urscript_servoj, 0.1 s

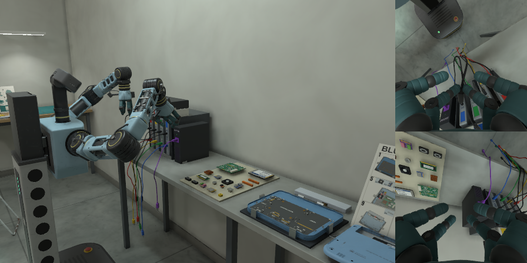R joints 140 80 -96 110 107 -96 -75, 434 -336 1015, 49 18 -85, -34 94 0, 36, tips 19 -26 111, 19 26 111, -19 18 131, -19 -18 131. L joints 120 16 -75 84 118 -113 -45, 386 21 1020, 3 0 -100, 54 84 1, 37, tips 19 27 111, 19 -26 111, -19 -8 128, -19 9 128. Torso joints 472. Base. Camera -317 -1495 1324, 60 77 -24, 79 -62 -1
servoj([2.4372, 1.4021, -1.6797, 1.9246, 1.8612, -1.6690, -1.3149]) # right
rq_move(172) # right
set_thumb([0.019, -0.026, 0.111]) # right
set_index([0.019, 0.026, 0.111]) # right
set_middle([-0.019, 0.018, 0.131]) # right
set_ring([-0.019, -0.018, 0.131]) # right
servoj([2.1015, 0.2804, -1.3042, 1.4719, 2.0517, -1.9795, -0.7816]) # left
rq_move(171) # left
set_thumb([0.019, 0.027, 0.111]) # left
set_index([0.019, -0.026, 0.111]) # left
set_middle([-0.019, -0.008, 0.128]) # left
set_ring([-0.019, 0.009, 0.128]) # left
set_torso([0.472])
set_base([0.000, 0.000, 0.0000])

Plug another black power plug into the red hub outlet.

set_index([0.019, 0.027, 0.111]) # right
set_middle([-0.019, 0.019, 0.131]) # right
set_ring([-0.019, -0.019, 0.130]) # right
servoj([2.2561, 0.2961, -1.5005, 1.4030, 2.0621, -1.8716, -0.6282]) # left
rq_move(170) # left
set_index([0.019, -0.027, 0.111]) # left
set_middle([-0.019, 0.010, 0.118]) # left
set_ring([-0.019, -0.010, 0.117]) # left
